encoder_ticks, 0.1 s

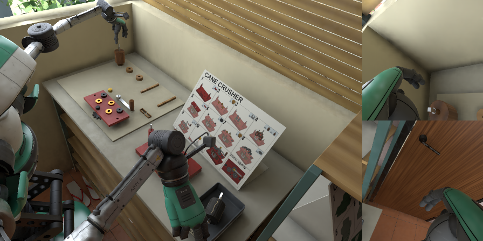R joints 138 61 -108 100 73 -115 105, 513 -385 259, 0 0 -100, 20 -98 0, 68, tips 15 5 125, 24 88 126, 6 88 125, -10 40 66, -22 39 59. L joints 121 73 -102 43 74 -66 26, 518 751 173, -2 -1 -100, -59 -81 2, 76, tips 15 -2 124, 24 -92 126, 7 -93 125, -10 -40 67, -21 -39 60. Torso joints 179. Base. Camera 363 -618 846, 28 67 -68, 95 -31 9
3621,2742,821,3189,2878,741,3245,68,15,5,125,24,88,126,6,88,125,-10,40,66,-22,39,59,3426,2873,889,2542,2886,1299,2345,76,15,-2,124,24,-92,126,7,-93,125,-10,-40,67,-21,-39,60,179,0,0,2048

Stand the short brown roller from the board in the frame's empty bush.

3621,2742,821,3189,2878,741,3245,68,15,6,125,24,88,126,6,88,125,-10,40,65,-22,39,59,3420,2871,890,2534,2884,1310,2347,76,15,-1,124,24,-92,125,7,-93,125,-11,-40,66,-21,-40,59,179,0,0,2048
